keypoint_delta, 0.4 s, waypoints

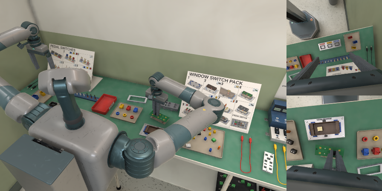R 58 929 934, 1 100 1, -82 0 57, 11. L -626 692 1097, 0 100 0, -91 0 42, 128. Base. Camera 992, -2 64 77, 100 3 0

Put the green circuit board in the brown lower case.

R481499417497500506499500492 L500500500500500500500500500 B500500500
